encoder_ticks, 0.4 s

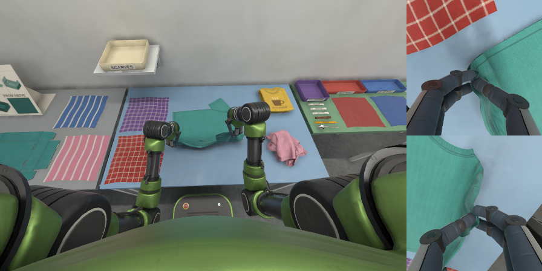R joints -5 2 135 16 -100 162, 451 -162 912, -2 -1 -100, -86 -50 2, 0, tips 0 -6 143, 12 7 145, -12 6 145. L joints -10 -6 126 13 -84 162, 446 134 827, -2 1 -100, 86 -51 -2, 0, tips 0 6 143, 12 -7 145, -12 -8 145. Torso joints 547. Base. Camera 97 -3 1534, 48 -2 -88, -4 -100 0
1995,2069,3580,2229,910,3896,0,0,-6,143,12,7,145,-12,6,145,1937,1981,3486,2197,1095,3892,0,0,6,143,12,-7,145,-12,-8,145,547,0,0,2048

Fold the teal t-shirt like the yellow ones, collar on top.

1992,2135,3459,2203,973,3909,0,0,3,139,12,-1,142,-12,-1,142,1939,2005,3453,2188,1106,3904,0,0,-3,139,12,0,142,-12,1,142,547,0,0,2048
